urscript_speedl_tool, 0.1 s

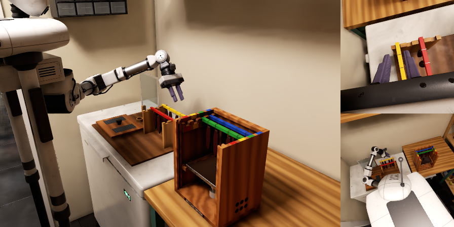R 29 434 1247, 33 79 -51, -83 -1 -55, 27. Base. Camera 1504, -1 38 93, 100 3 0

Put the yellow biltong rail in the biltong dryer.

speedl(in_tool([-0.022, -0.004, 0.034, 0.00, 0.00, 0.00]), a=5)
rq_move(192)
set_base([0.000, 0.000, 0.00])
